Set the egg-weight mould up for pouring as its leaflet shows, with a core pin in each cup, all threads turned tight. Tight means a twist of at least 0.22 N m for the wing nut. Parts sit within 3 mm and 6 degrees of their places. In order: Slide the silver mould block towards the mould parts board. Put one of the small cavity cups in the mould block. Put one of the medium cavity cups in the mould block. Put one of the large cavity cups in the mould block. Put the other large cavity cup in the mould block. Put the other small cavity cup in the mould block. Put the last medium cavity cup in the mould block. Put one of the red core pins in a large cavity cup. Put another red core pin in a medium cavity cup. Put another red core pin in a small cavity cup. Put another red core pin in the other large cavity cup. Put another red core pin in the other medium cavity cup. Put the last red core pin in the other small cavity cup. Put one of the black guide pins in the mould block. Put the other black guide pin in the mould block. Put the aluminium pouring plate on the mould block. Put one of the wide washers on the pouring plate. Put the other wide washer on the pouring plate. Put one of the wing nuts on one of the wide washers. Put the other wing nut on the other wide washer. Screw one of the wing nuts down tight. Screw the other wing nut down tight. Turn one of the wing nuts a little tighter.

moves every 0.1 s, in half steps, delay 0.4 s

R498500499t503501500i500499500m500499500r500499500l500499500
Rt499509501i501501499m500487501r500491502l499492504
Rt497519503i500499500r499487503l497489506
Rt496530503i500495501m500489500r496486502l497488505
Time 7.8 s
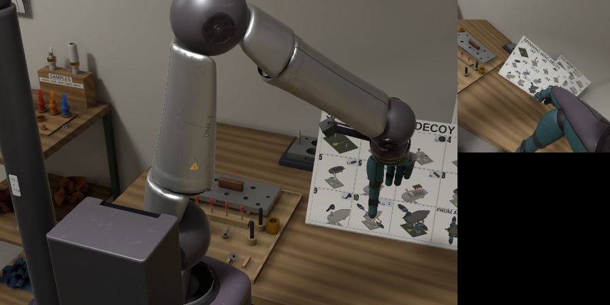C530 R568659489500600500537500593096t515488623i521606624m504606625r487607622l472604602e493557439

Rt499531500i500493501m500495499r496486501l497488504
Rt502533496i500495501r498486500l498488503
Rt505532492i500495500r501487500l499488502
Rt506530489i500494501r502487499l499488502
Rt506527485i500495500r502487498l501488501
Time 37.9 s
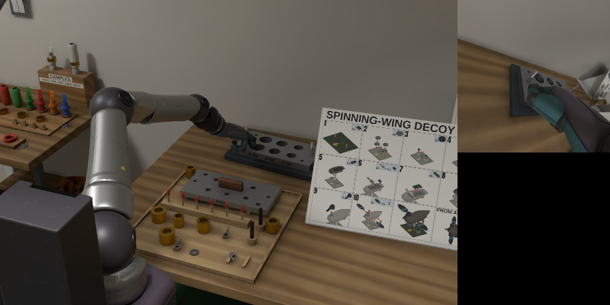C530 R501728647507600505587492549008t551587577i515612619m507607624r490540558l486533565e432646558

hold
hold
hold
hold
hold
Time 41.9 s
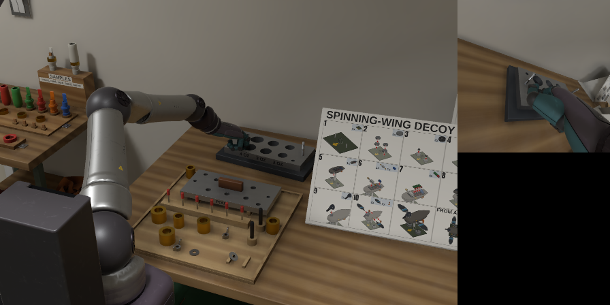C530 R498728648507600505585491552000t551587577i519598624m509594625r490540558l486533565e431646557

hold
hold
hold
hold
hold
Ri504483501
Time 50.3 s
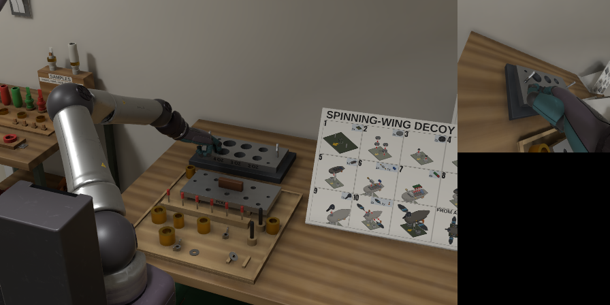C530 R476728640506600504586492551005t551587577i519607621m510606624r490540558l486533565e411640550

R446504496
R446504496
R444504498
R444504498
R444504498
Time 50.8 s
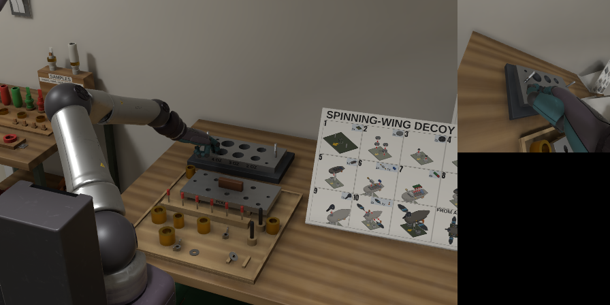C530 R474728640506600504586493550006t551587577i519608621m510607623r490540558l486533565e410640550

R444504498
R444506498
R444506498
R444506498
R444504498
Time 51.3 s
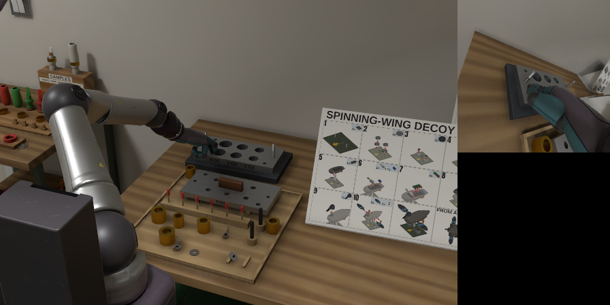C530 R473728639506600504586493550006t551587577i519609621m510608623r490540558l486533565e409640549

R444504498
R444504498
R444504498
R446504496
R446504496
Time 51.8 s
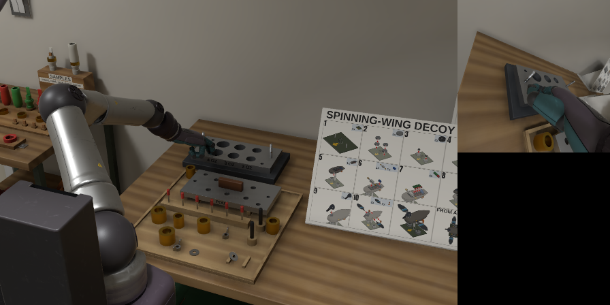C530 R471728639506600504586493550006t551587577i519609621m510608623r490540558l486533565e407640549

hold
R466502503
R490498509
R507496514
R516494516
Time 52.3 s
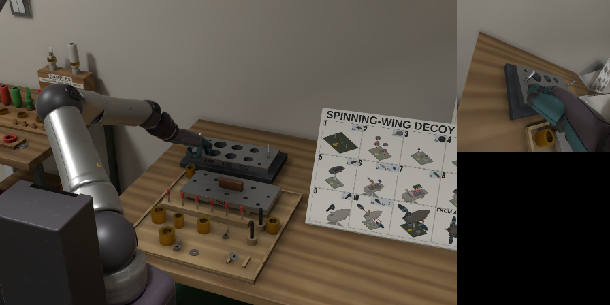C530 R469728638506600504586493550006t551587577i519609621m510608623r490540558l486533565e406639548

R511486512
R504476508
R496458507i504487501
R493442505i504491500
R490428502
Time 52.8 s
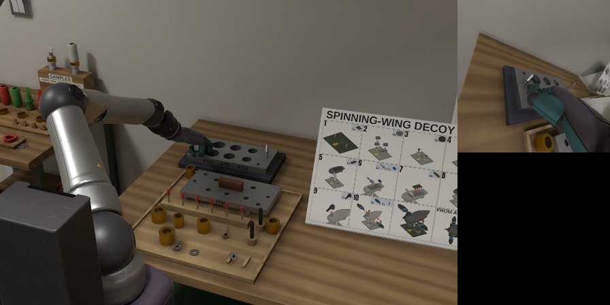C530 R471727639506600504585493552000t551587577i519595624m509595625r490540558l486533565e409639549

R492432501i501492500m500496499
R501452498
hold
Ri500499500
hold
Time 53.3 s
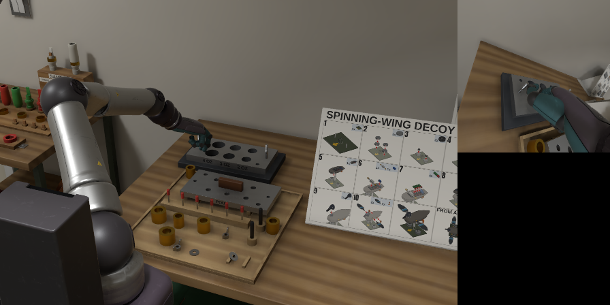C530 R470719641506600504584493554000t551587577i524582625m509584624r490540558l486533565e411635548

hold
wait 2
Rt503499501i500501500m500499500l500501498
Rt511484517i498508501m498489497
Rt507452539i495515501m496469480r501498503l499501498
Rt476418545i495521499m497464462r501499504l496501497
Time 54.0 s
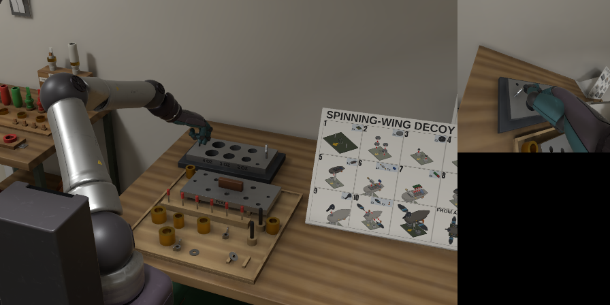C530 R471714641506600504584493554000t551587577i523579625m509584623r490540558l486533565e411632546

Rt457422529i494517497m500475458r501500507l493505496
Rt459451509i496511498r500501505l495505496
Rt480476497r500501504l498504498
Rt491490497m500500496r499501502l500502500
hold
Rm500500499l500501500
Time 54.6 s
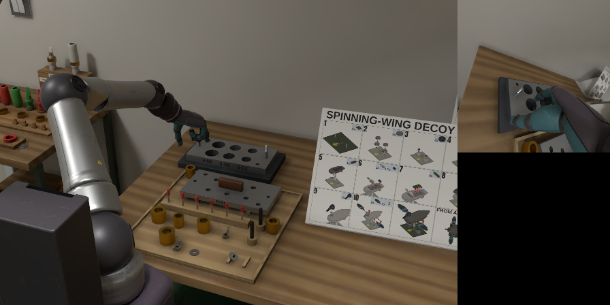C530 R471714641506600504584493554046t539512626i517601625m505545586r492539562l480534561e411632546

Rr499500500l501501500
hold
hold
hold
hold
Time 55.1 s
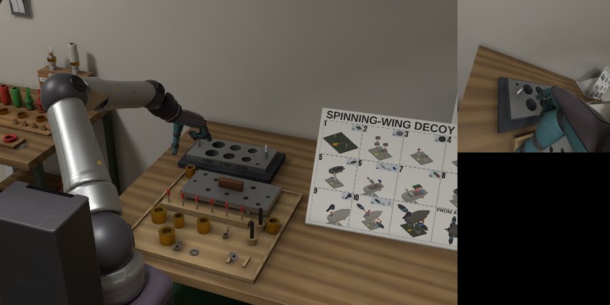C530 R471714641506600504584493554071t515488623i515605624m506544574r490540566l479539560e411632546

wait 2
R501500480499488502500t500506501i500495501
R499502460497472503500t500517502i500482502
R498506436495454506500
R496510421494440508500t499512500i500486500
R495516428494440508500t500510500i500488500
R495520444495446506500t500511500i500495500
R496516468497464503500t500505500i500495500
Rt500503500
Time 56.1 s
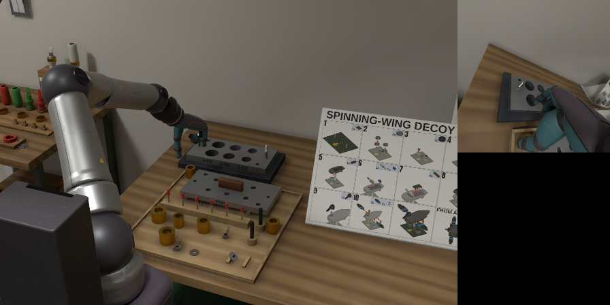C530 R471715635504600503575496566048t515503625i515588625m506544574r490540566l479539560e414626543

Rt500502500
Rt500504500i500494500l500500499
Rt500501500i500499500l500499500
Ri500501500
hold
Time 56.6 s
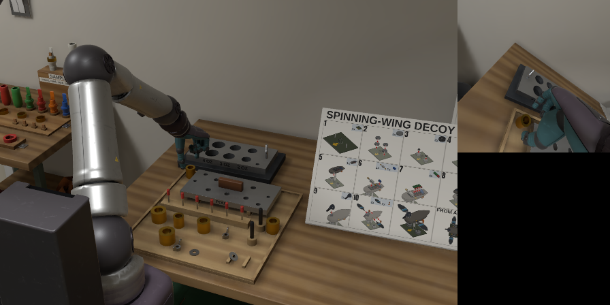C530 R470719626500600500554500584033t515513625i515579625m506544574r490540566l479539560e429614537

hold
R500512497t500505500i500495500l500501500
R501524496499498502500i500495500
R501534496t500505500i500495500
R501532496t500505500i500495500
R500522497500500500500t500505500i500495500
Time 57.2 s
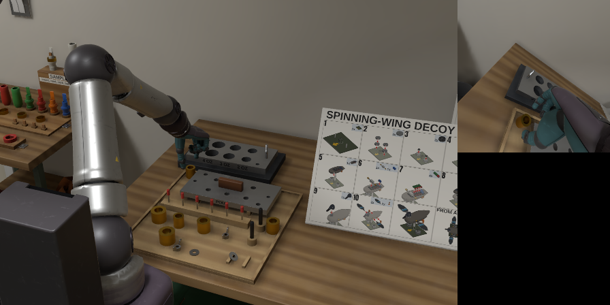C530 R470719626500600500553500584031t515515625i515578625m506543574r490540566l479538560e429613536

R500512497t500505500i500495500
Rt500505500i500495500
Rt500506500i500495500
Rt500506500i499500500
Rt500504499i500496499
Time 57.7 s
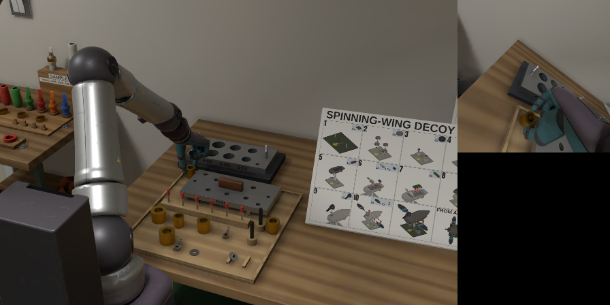C530 R470724626500600500553501585019t515522625i515570625m506543574r490540566l478539560e430616539

Rt501511497i502488497m500500498r500500498l501500498
R503494497t501518494i503479494m500500497r500500497
R506474499t501521493i503478493m500500497r500500497l501500497
R512450502t501522493i503478493m500500497r500500497
R536426517m500500497r500500497l501500498
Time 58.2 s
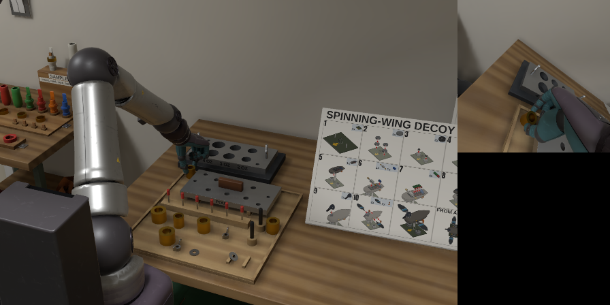C530 R470725626500600500553500585013t515528625i515568626m506543574r490540566l478539560e430616539

R565414531500498500500m500500497r500500497l501500498
R600428549500496500500m500500497r500500497l500500498
R624448561500494500500
R638476568500494500500m500500497r500501497l500500498
R644492570502494501500
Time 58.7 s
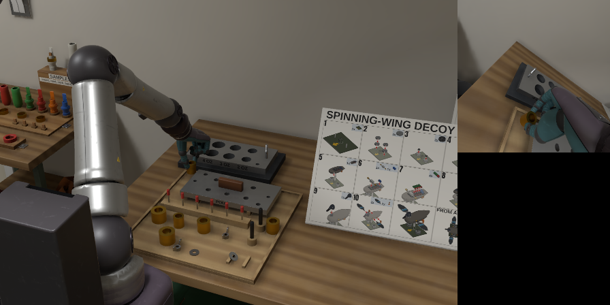C530 R471719627500600500553500585011t515529625i515565626m506544569r490540562l479539556e431614537

R644504568502494501500m500500497l500501498
R638508565503494500500
R614516553m500501498r500501499l500501499
R585522539503496500500
R550518521
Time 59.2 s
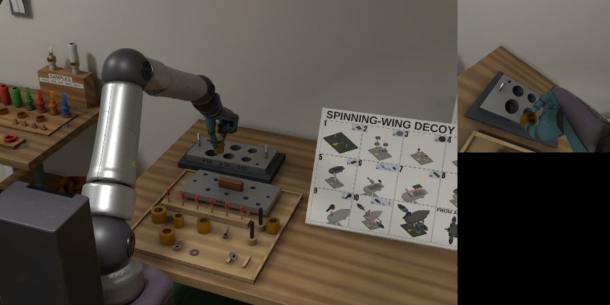C530 R493710639500600499550501587011t515529625i515565626m506544565r490541558l479540553e449619541

Rr499501499l500501499
R509502502
hold
hold
hold
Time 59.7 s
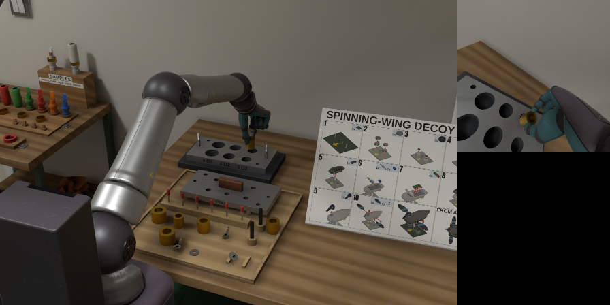C530 R515714649500600499547501588011t515529625i515565626m506545562r490542556l478541552e466634548

hold
R498498499501500498500
R500500500501500496500
R500504500
R500508500
R498512499
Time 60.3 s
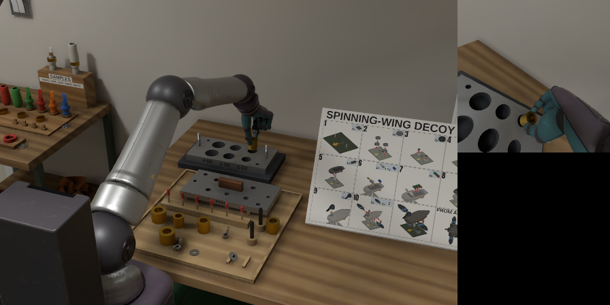C530 R516714650500600500547500588011t515529625i515565626m506545562r489543556l478542551e467635548

R498514499
R500514497
R500514497
R500514497
R500514497
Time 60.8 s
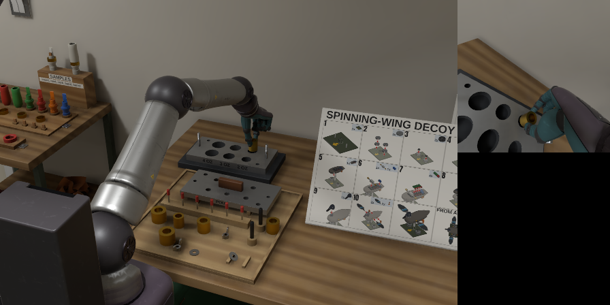C530 R516716650502600500547499588011t515529625i515565626m506545562r489543556l478542551e466636549

R500514497
R500514497
R500512497
hold
hold
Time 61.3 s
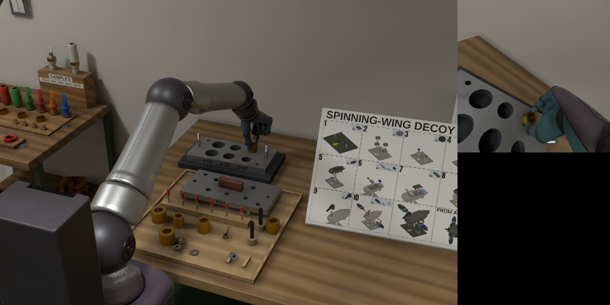C530 R516719650502600500547499588011t515529625i515565626m506545562r489543556l478542551e466637550

hold
Rt501519494i503481494
Rt500508498i501492498
R500496497t500499500i500501500
R500490497t500497500i500503500
R499470494t500496500i500504500
R502448486t500486500i500513500m500499504r500500503l501499503
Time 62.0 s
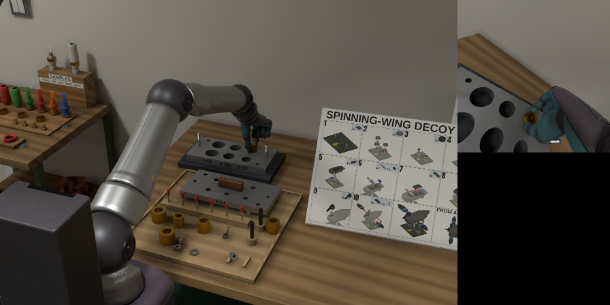C530 R516721650502600500547499588011t515529625i515565626m506545562r489543556l478542551e467638550

R505434450500498500500t500486500i500513500m500499506r500499504l500499503
R510434410m500501507r500498507l501498506
R515448369500496500500m500500506l500499503
R519466346m500500505r500500504l500500503
R517484335499496502500m500499504r500500502l501500502
